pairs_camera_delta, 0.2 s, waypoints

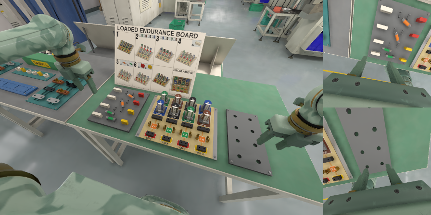R 374 124 409, 0 65 76, 95 23 -20, 49. L -314 -79 503, 0 65 76, 96 22 -18, 58. Base. Head 17 50. Camera 495, 0 -65 -76

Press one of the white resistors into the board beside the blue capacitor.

R: position x=+0 y=+0 z=+0 | L: position x=+10 y=+21 z=+87 rotation rx=+0.2 ry=+0.5 rz=+0.2 | base forward=+0 left=+0 turn_left=+0.0
